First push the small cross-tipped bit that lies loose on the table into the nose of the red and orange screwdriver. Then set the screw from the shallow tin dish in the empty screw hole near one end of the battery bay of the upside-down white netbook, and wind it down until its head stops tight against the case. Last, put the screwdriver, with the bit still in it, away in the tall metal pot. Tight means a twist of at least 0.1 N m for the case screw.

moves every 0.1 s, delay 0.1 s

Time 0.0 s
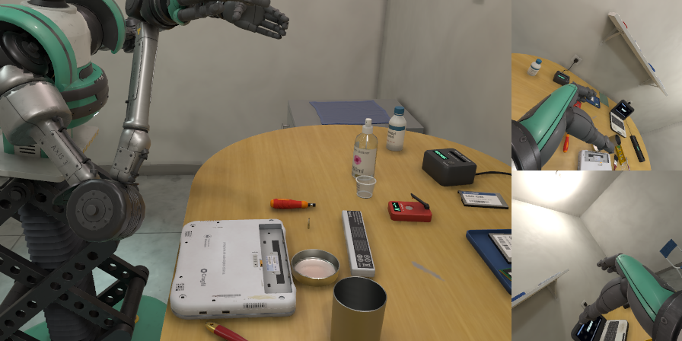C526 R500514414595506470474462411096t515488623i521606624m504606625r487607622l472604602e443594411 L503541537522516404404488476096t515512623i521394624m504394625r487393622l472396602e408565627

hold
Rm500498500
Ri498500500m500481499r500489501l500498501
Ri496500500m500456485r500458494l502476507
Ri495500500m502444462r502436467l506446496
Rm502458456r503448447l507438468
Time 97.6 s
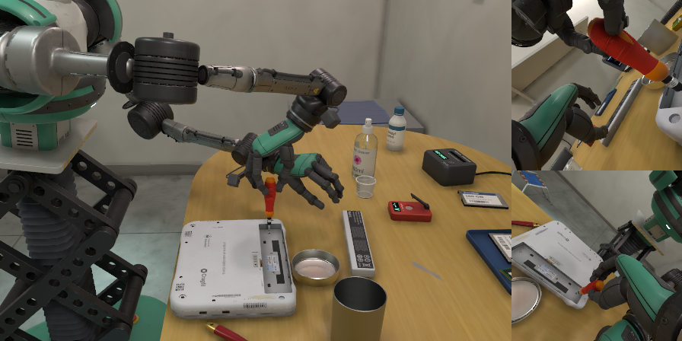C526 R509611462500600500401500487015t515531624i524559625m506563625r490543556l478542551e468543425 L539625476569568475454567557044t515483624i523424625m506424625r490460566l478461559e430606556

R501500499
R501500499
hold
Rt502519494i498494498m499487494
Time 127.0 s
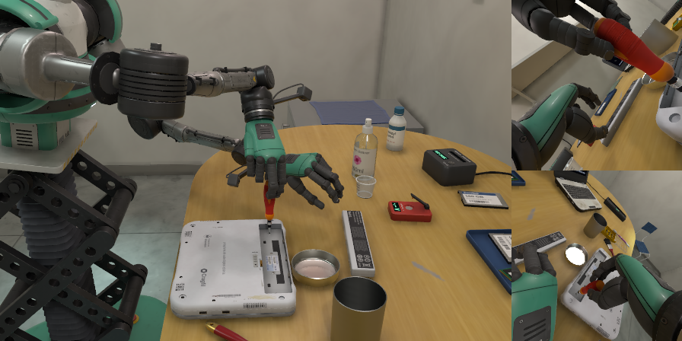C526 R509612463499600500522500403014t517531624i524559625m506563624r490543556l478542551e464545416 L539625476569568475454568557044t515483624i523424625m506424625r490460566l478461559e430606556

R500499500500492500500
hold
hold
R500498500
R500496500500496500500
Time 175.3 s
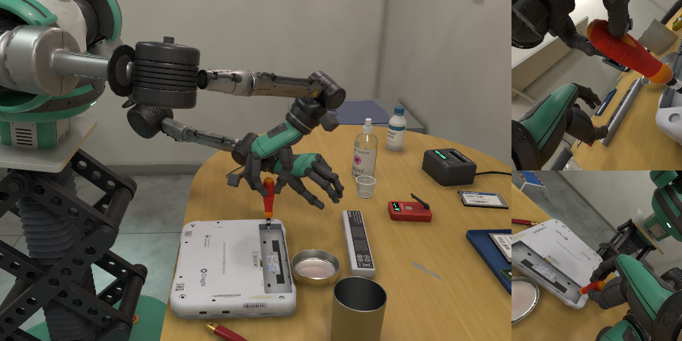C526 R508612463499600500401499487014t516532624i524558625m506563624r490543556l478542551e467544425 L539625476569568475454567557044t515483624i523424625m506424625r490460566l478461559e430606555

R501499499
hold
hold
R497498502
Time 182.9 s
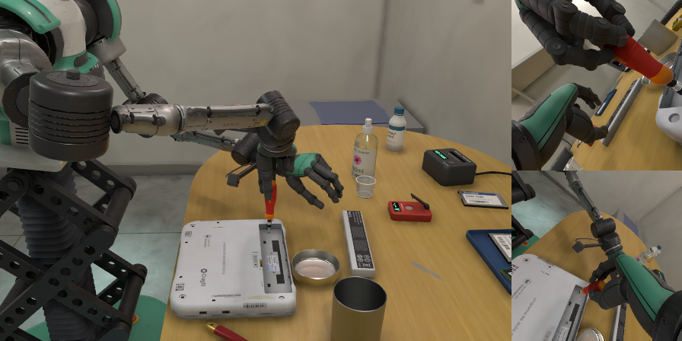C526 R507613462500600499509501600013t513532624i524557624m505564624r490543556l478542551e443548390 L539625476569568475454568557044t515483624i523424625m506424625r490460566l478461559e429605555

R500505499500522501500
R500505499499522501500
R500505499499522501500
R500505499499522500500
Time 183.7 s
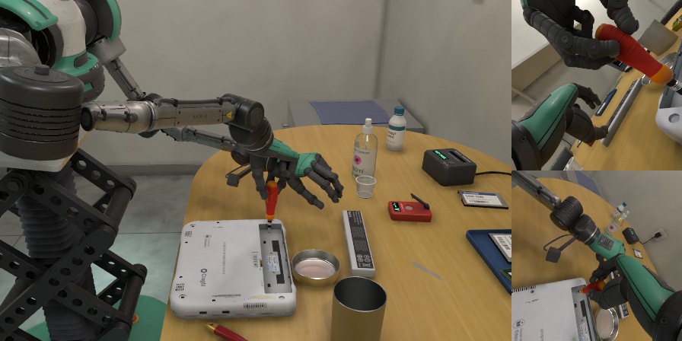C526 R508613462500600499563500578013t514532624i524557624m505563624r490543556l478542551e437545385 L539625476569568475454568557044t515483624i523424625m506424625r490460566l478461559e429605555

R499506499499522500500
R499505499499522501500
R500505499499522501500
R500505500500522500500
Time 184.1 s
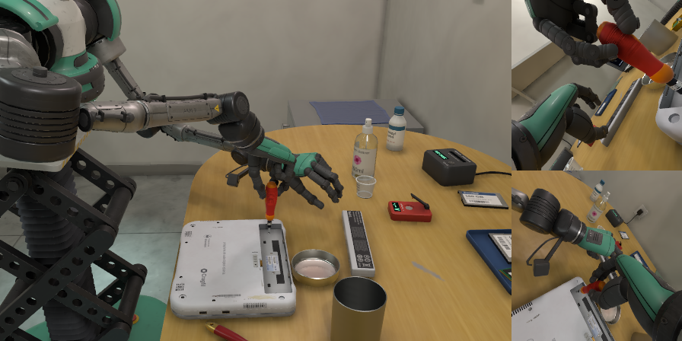C526 R508613462500600499586501552013t514532624i524557624m505563624r490543556l478542551e437546384 L539625476569568475454568557044t515483624i523424625m506424625r490460566l478461559e429605555

R500505499500522500500
R499505499499517500500
hold
hold
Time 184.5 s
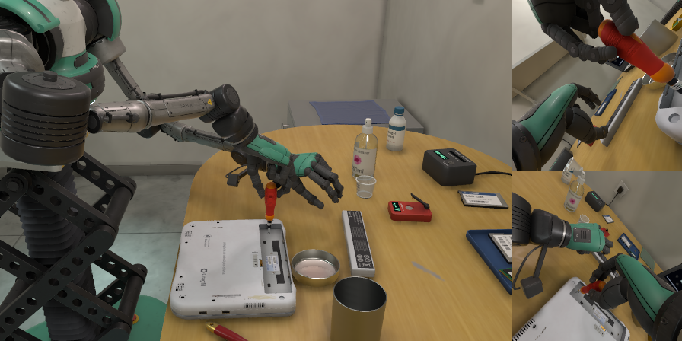C526 R508613462500600500596500527013t514532624i524557624m505563624r490543556l478542551e439547386 L539625476569568475454568557044t515483624i523424625m506424625r490460566l478461559e429605555

R500505499500501501500t504526489i499497499
R500505499500506501500
R500505500500514501500
R499505500500520500500
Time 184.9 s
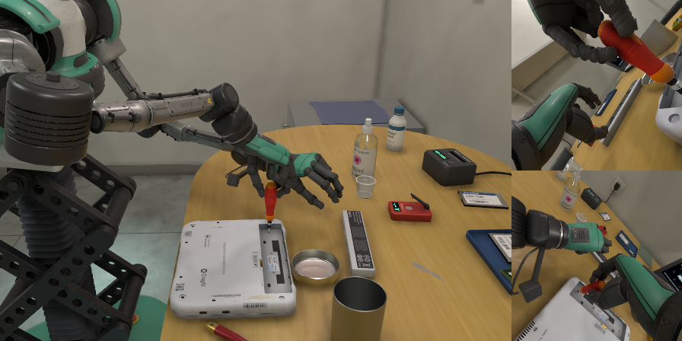C526 R509613462500600499598500521012t515532623i524557624m505563624r490543556l478542551e439547386 L539625476569568475454568557044t515483624i523424625m506424625r490460566l478461559e429605555

R500505500499522500500
R500505500499522501500
R500505500500522501500
R500505500500522500500
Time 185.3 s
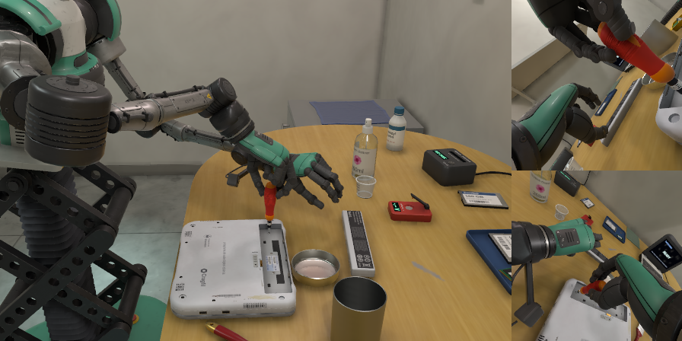C526 R509613463500600499600500492012t515533623i524557624m505564624r490543556l478542551e444549390 L539625477569568475454568557044t515483624i523424625m506424625r490460566l478461559e429605555

R499505500499522500500
R499505500499519500500
R500504499499513501500
R500504499500509501500
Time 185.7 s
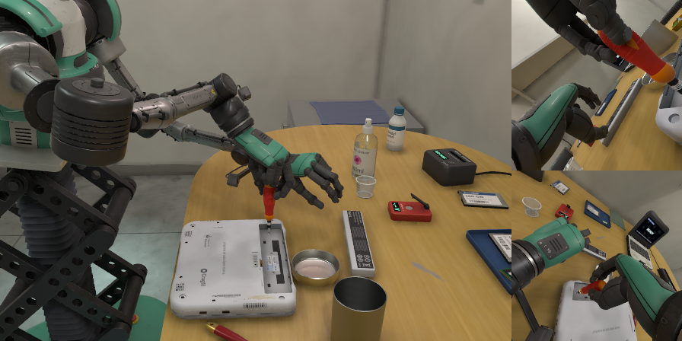C526 R509613463500600500594500465012t515533623i524557624m505564624r490543556l478542551e449552395 L539625476569568475454568557044t515483624i523424625m506424625r490460566l478461559e429605555

R500505500500508500500
R500505500500508500500
R499504499499507501500
R499504499499511501500t503525490i498495498
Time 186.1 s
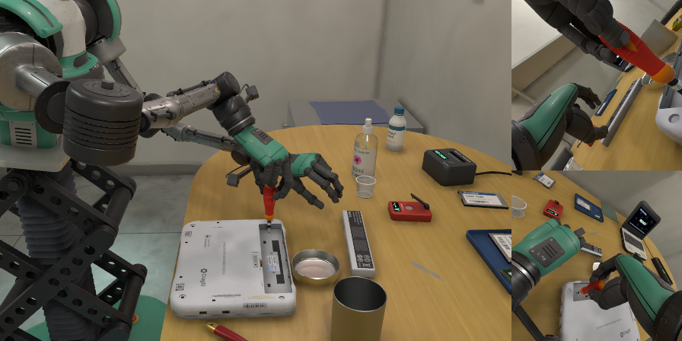C526 R509613463500600500588500453012t515533623i524557624m505564624r490543556l478542551e451553398 L539625476569568475454568557044t515483624i523424625m506424625r490460566l478461559e429605555

R500505499500517500500
R500505500500517500500
R500504500500512500500
R500504500500509501500
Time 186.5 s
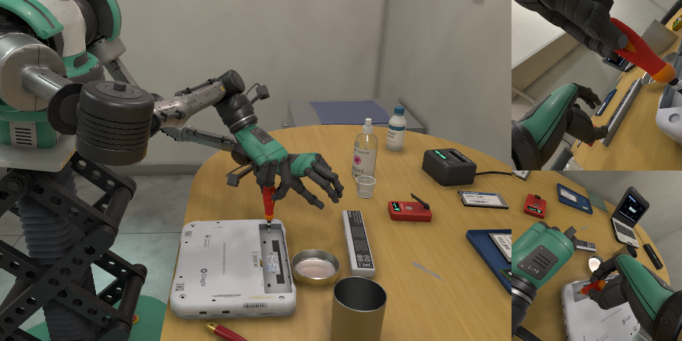C526 R509613463500600500577500436012t515533623i523557624m505564624r490543556l478542551e454554402 L539625477569568475454568557044t515483624i523424625m506424625r490460566l478461559e429605555

R500505499500508501500
R500505499499508500500
R499504499499507500500
R499504500500511500500
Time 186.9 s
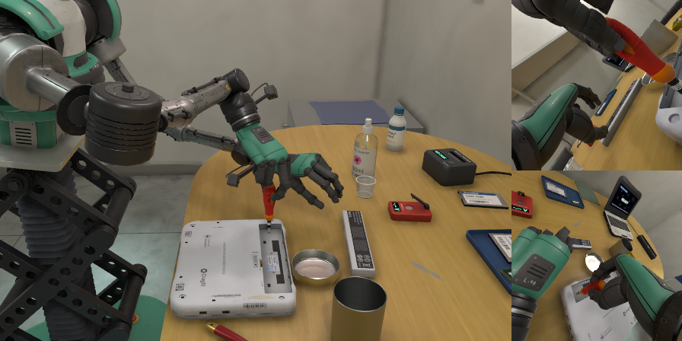C526 R509613463500600500570500428012t515533623i523557624m505564624r490543556l478542551e456556405 L539625476569568475454568557044t515483624i523424625m506424625r490460566l478461559e429605555

R500505500500517500500
R501505500500520500500
R500504499500521501500
R500504499500517501500
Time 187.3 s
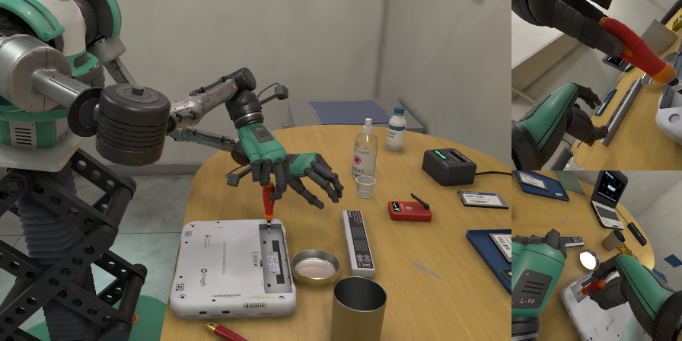C526 R509613463500600500552500414012t515533623i523557624m505564624r490543556l478542551e458558409 L539625476569568475454568557044t515483624i523424625m506424625r490460566l478461559e429605555

hold
Rt502525490
hold
hold
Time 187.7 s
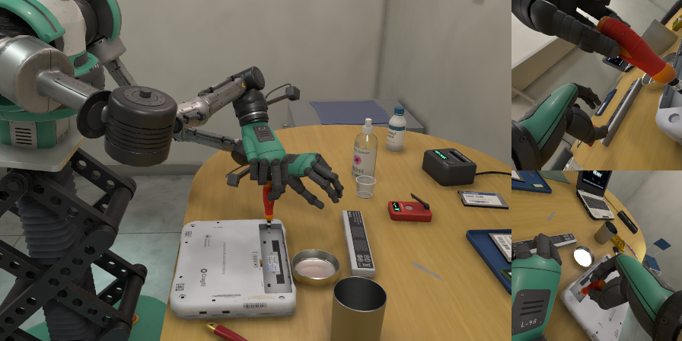C526 R509613463499600500539500408012t515533623i523557624m505564624r490543556l478542551e459559412 L539625476569568475454568557044t515483624i523424625m506424625r490460566l478461559e429605555

R500504500500496500500
R500504500500488500500
R499503499500483500500
R499503499500483501500
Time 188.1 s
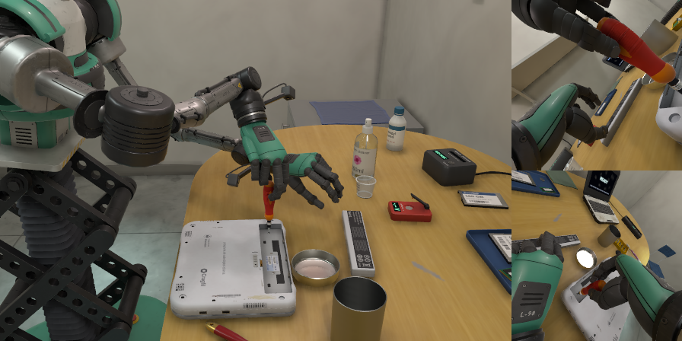C526 R509613463500600500546500411012t516533623i523558624m505563624r490543556l478542551e459559410 L539625477569568475454568557044t515483624i523424625m506424625r490460566l478461559e429605555

R500503499500488500500
R500503500500494500500t500525490
hold
hold
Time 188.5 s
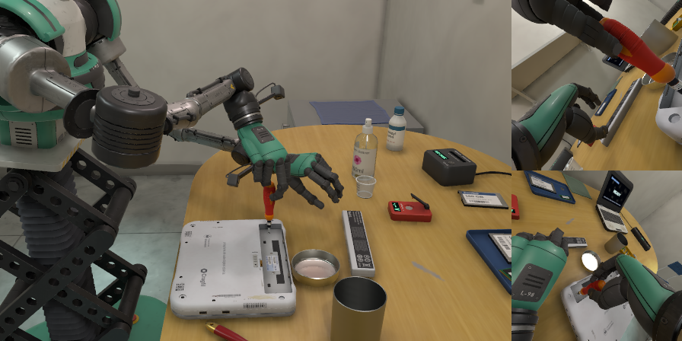C526 R509613463500600499561500421012t517533623i523558624m505563624r490543556l478542551e457558407 L539625476569568475454568557044t515483624i523424625m506424625r490460566l478461559e429605555

hold
R499504499500502500500t498524490
R500504499500507500500
R500504500500512500500
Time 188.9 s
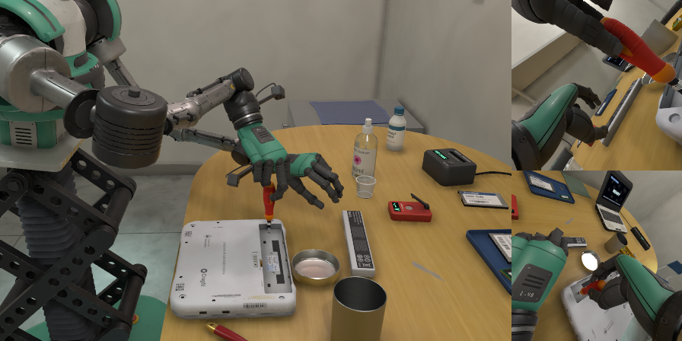C526 R509613463500600500559500419012t516533623i523558624m505563624r490543556l478542551e457558407 L539625476569568475454568557044t515483624i523424625m506424625r490460566l478461559e429605555

R500504500500515500500
R500504500499516501500
R500504500499516501500
R500504500500515500500
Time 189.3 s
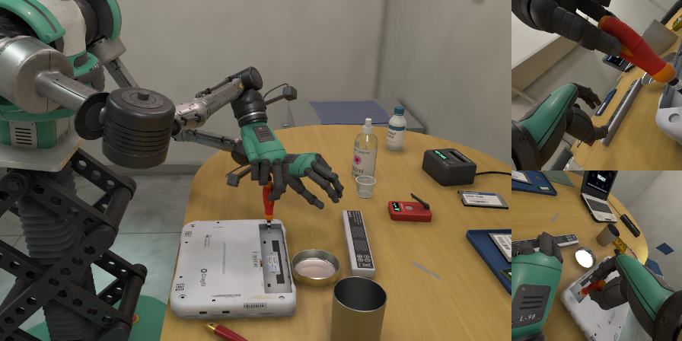C526 R509613463499600499541499409013t513533623i523557624m505564624r490543556l478542551e459560411 L539625476569568475454568557044t515483624i523424625m506424625r490460566l478461559e429605555

R500504499500515500500
R500504499500515500500
R500504499500512500500t504525490i499497499
R499504500500508500500
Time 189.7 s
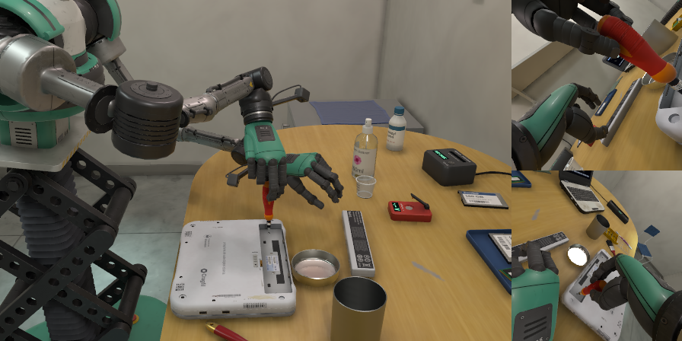C526 R510614462500600499521499402013t512533623i523557624m505564624r490543556l478542551e461558415 L539625476569568475454568557044t515483624i523424625m506424625r490460566l478461559e429605555

R499504500500506500500
R500504500500505501500
R500504500500505501500
R500504500500506500500
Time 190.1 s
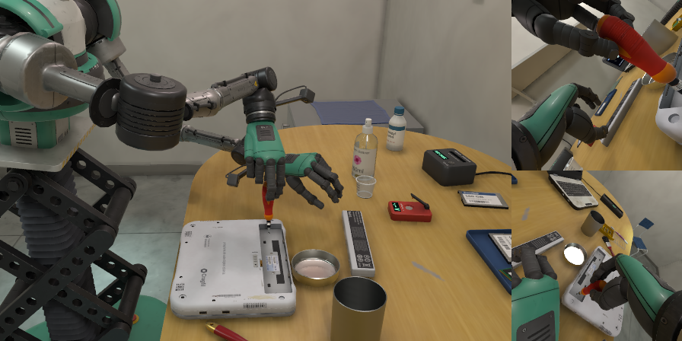C526 R509613463499600499513499401013t512533623i523557624m505564624r490543556l478542551e463556417 L539625476569568475454568557044t515483624i523424625m506424625r490460566l478461559e429605555

R500504500500510500500t505525491i500496499m500479490
R500504500500512500500
R500504499500509500500m499480491
hold
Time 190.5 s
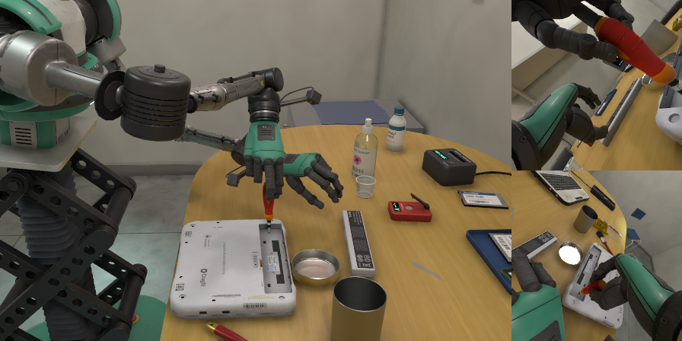C526 R509613463500600499499499400013t513532623i524556624m509564624r490543556l478542551e464553419 L539625477569568475454568557044t515483624i523424625m506424625r490460566l478461559e429605555

Rt506526490
hold
hold
hold
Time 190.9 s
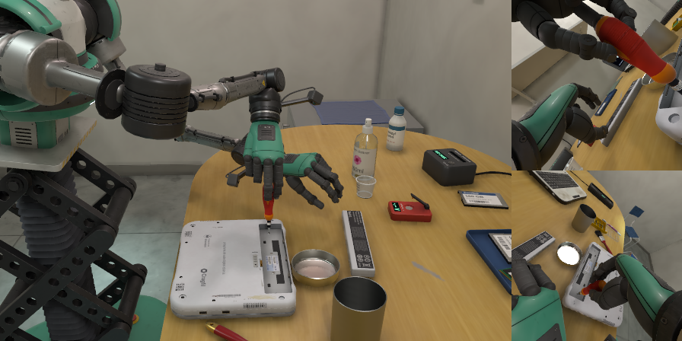C526 R509613462500600499498499400013t513532623i524556624m506564624r490543556l478542551e464553419 L539625476569568475454568557044t515483624i523424625m506424625r490460566l478461559e429605555

hold
hold
hold
R500502500500492500500e500493497
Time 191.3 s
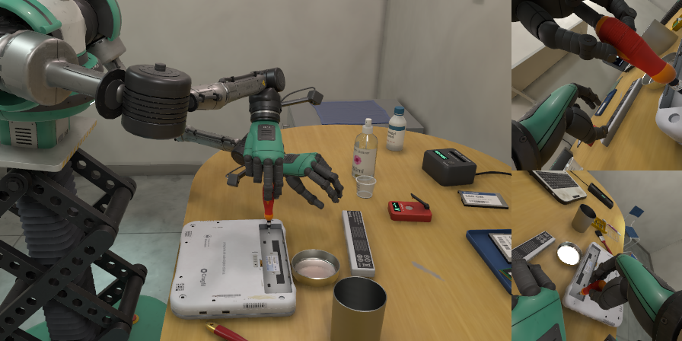C526 R509613462500600499498499400013t514532623i524557624m506564624r490543556l478542551e464553419 L539625476569568475454568557044t515483624i523424625m506424625r490460566l478461559e429605555

R500502500500486501500e500486495
R499501500500489501500
R499499500500493500500t504525490i498495498e500487497
R500498499500478500500e496481488
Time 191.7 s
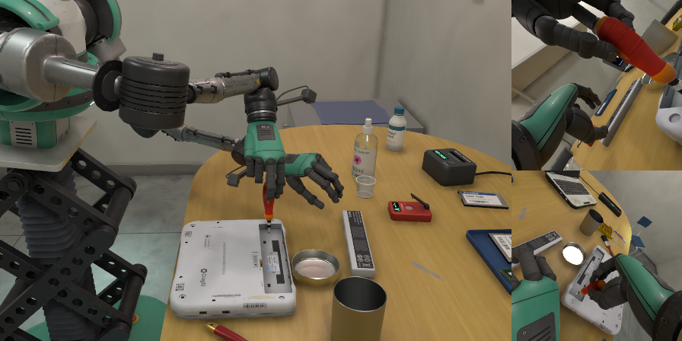C526 R509613463499600499512499401013t516533623i524557625m506564624r490543556l478542551e464549418 L539625476569568475454568557044t515483624i523424625m506424625r490460566l478461559e429605555

R500498499501459500500
R498498499501449501500e482484466
R498498499501447501500t499525490i499493497
R499497500501447500500
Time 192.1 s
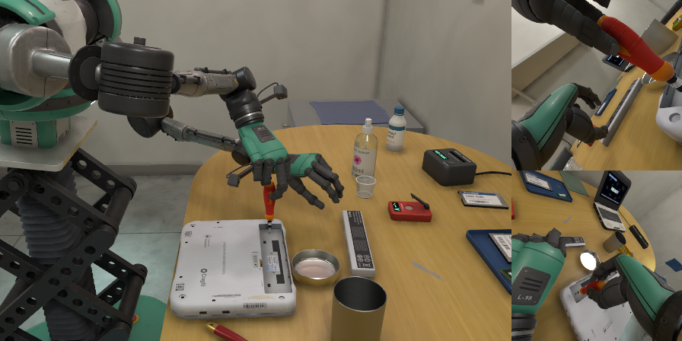C526 R509613462499600499566500425012t520533623i523558625m505562624r490543556l478542551e460542409 L539625476569568475454568557044t515483624i523424625m506424625r490460566l478461559e429605555

R499498501501447500500
R499498501501447500500t497525490
R499498500501447501500
R499499500501449501500e471496475
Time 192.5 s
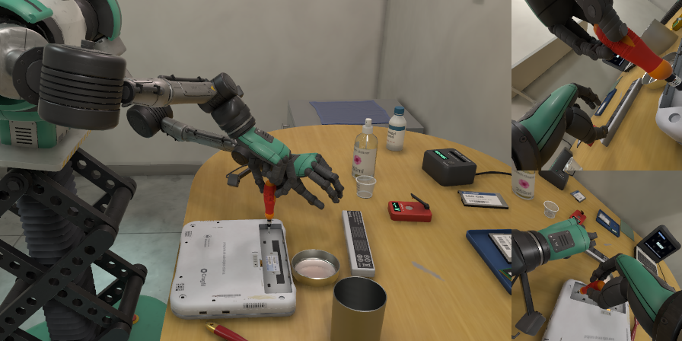C526 R509612463499600499599501484012t519533623i524558624m505562624r490543556l478542551e448540393 L539625476569568475454567557044t515483624i523424625m506424625r490460566l478461559e429605555

R500499500502452500500
R500499500502457500500t496525490i499494498
R501499500502461501500
R501499499501464501500
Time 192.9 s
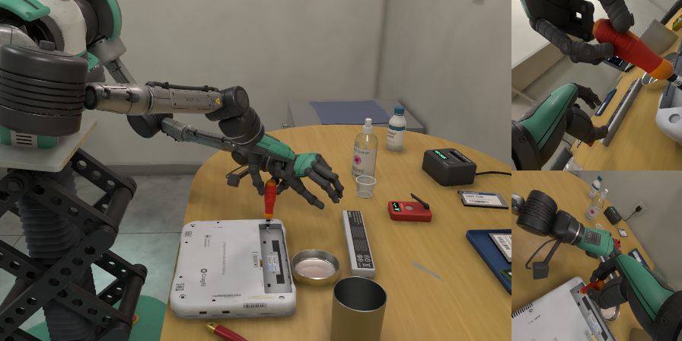C526 R508612463499600498585502552012t519533624i524558624m505562624r490543556l478542551e439538386 L539625476569568475454568557044t515483624i523424625m506424625r490460566l478461559e429605555

R501499500501464500500e505501503
R500499500501463500500e510501507
R500499500501462500500
R500498501502457500500
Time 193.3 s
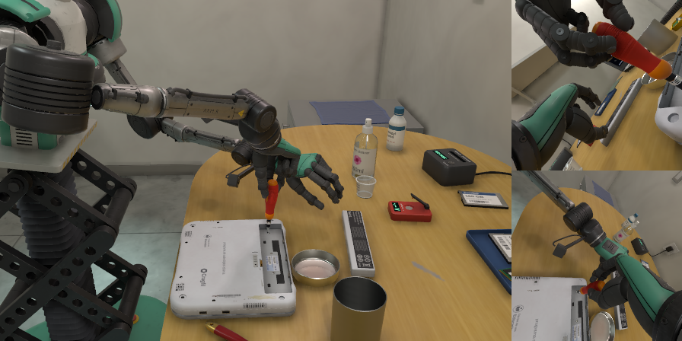C526 R509612462499600498547502588012t518533624i524558624m505563624r490543556l478542551e440538387 L539625476569568475453567557044t515483624i523424625m506424625r490460566l478461559e430606555

R499500501501451501500t496525490
R500499500501447501500e531509530
R500499500501446501500
R500499501501446500500e532504540
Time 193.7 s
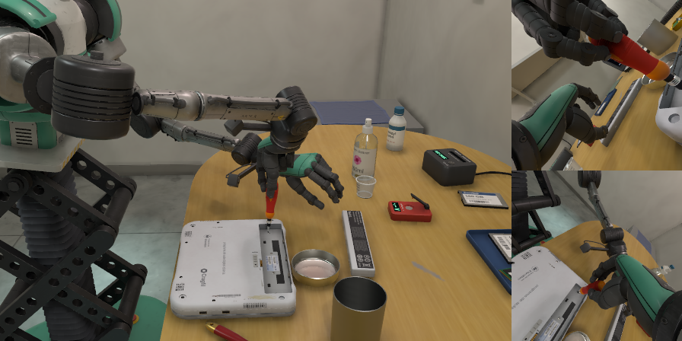C526 R509612462499600499471501596012t516532624i524557624m505563624r490543556l478542551e450543395 L539625476569568475454567557044t515483624i523424625m506424625r490460566l478461559e429605555

R500501500500446500500
R500500499500446500500
R500501499499446501500e522499543
R500501500499446500500
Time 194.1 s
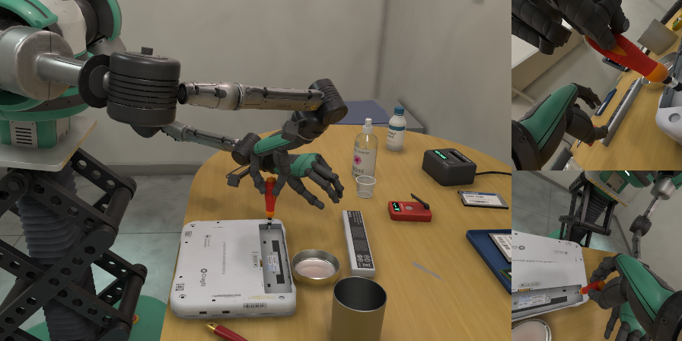C526 R508612462500600501417500555012t516532624i524557624m505563624r490543556l478542551e462545412 L539625476569568475454567557044t515483624i523424625m506424625r490460566l478461559e429605555

R500500500499448500500
R500500499499464500500e507495521
hold
Rt497525490i499496499
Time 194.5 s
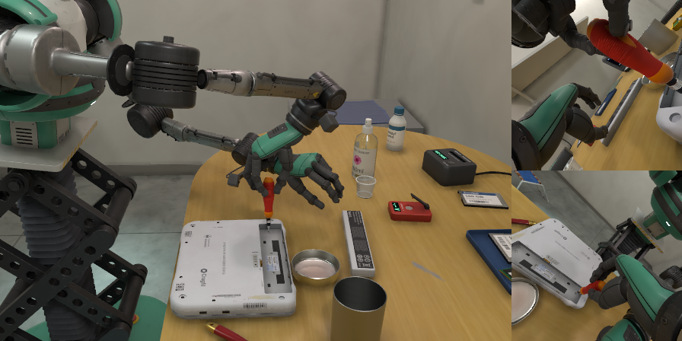C526 R508612463499600500401499487012t516532624i524557624m505563624r490543556l478542551e467544425 L539625477569568475454568557044t515483624i523424625m506424625r490460566l478461559e429605555

R500500499499500500500
hold
hold
hold
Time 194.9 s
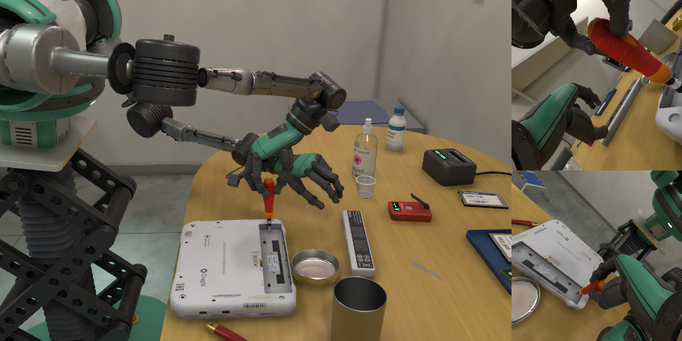C526 R508612462499600500401499487012t515532624i524557625m505564625r490543556l478542551e467544426 L539625476569568475454567557044t515483624i523424625m506424625r490460566l478461559e429605555

R499501501
hold
R500502500
hold
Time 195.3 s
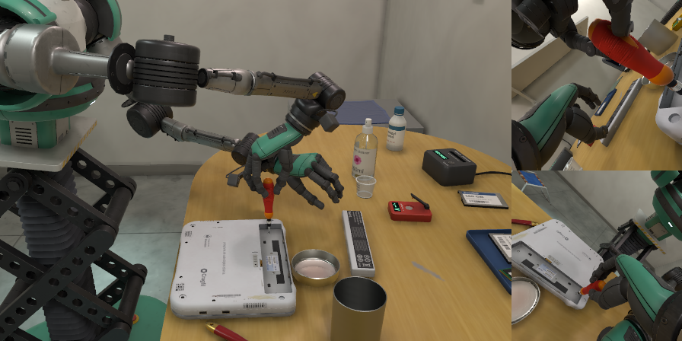C526 R508613463499600499401499487012t514532624i524557625m505564625r490543556l478542551e468544426 L539625476569568475454567557044t515483624i523424625m506424625r490460566l478461559e429605555

R500501500
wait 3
R499502500
hold
R499503500500507500500
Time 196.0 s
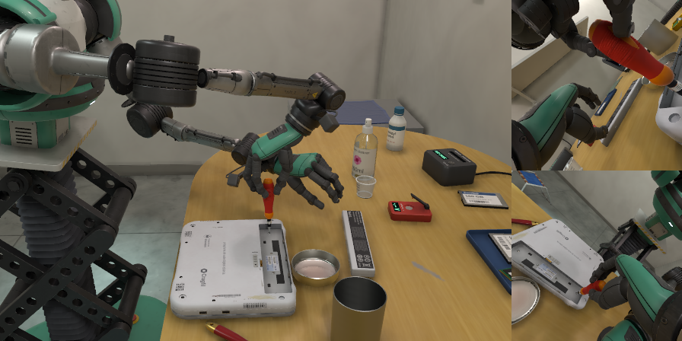C526 R508613463499600499401499487012t514533624i524557625m505564625r490543556l478542551e468544426 L539625476569568475454568557044t515483624i523424625m506424625r490460566l478461559e429605555

R499503500500516500500
R499503499500521500500m500479489
R499503499500522500500
R499504500499521500500t502524491m498480491
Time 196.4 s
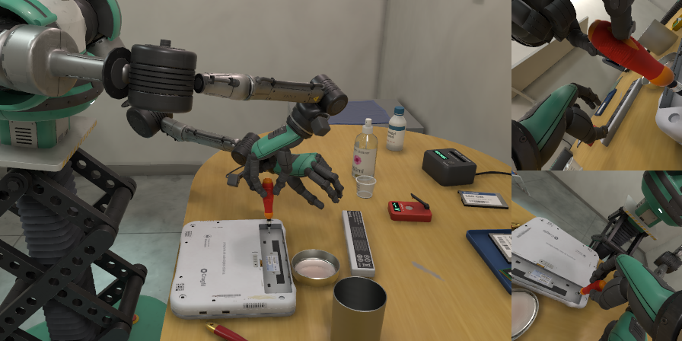C526 R508613463499600500400499510013t512532623i524556624m509565625r490543556l478542551e467545423 L539625476569568475454568557044t515483624i523424625m506424625r490460566l478461559e429605555

R499504500499521500500t504525490m495483492
R499503500500522500500t507525490i499499499m495481491
R499503499500522500500m498478489
R499504499500522500500
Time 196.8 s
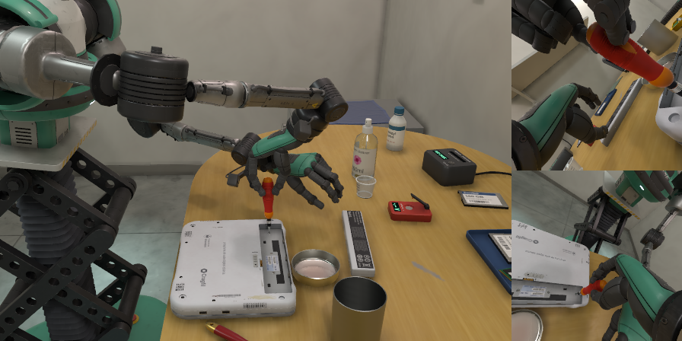C526 R507613463499600499408500540013t511533623i523556624m508565625r490543556l478542551e464546417 L539625477569568475454568557044t515483624i523424625m506424625r490460566l478461559e429605555

R500503499500522499500
R500503499500521499500t507525491i499497500m494482492
R499504499500521500500t509525491i499498500m494481492
R499504499500517500500t510526490m494479490
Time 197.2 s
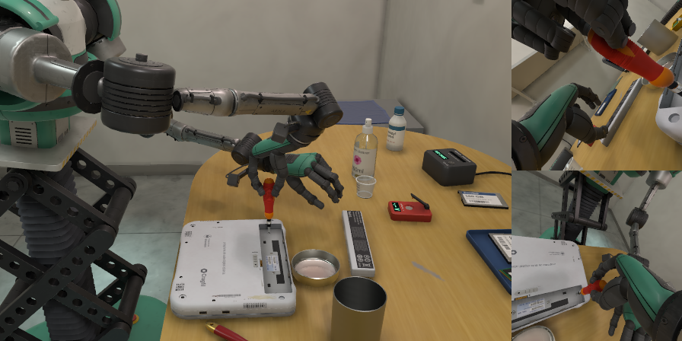C526 R507613463500600499422500563013t510532623i523556624m511565624r490543556l478542551e460547410 L539625476569568475454568557044t515483624i523424625m506424625r490460566l478461559e429605555

R500504498500511500500
R500504499500508501500t506525490i499495498m497478489
R500504499500507501500
R499504499500507500500
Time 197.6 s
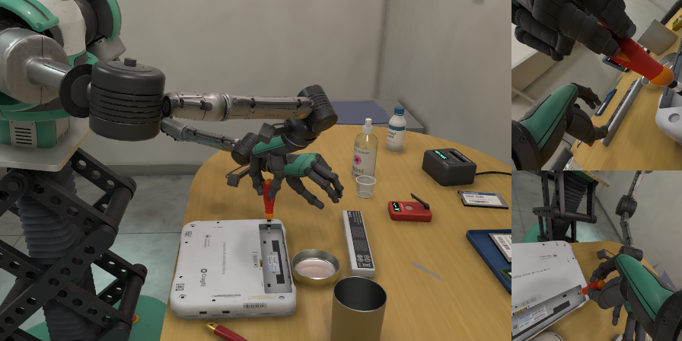C526 R507613463499600500437500578013t518532624i524558625m506563624r490543556l478542551e458548405 L539625476569568475454568557044t515483624i523424625m506424625r490460566l478461559e429605555

R499504499500508500500t500525490i498494498m499481491
R499504499499513500500
R500504499499517500500
R500504499500516500500
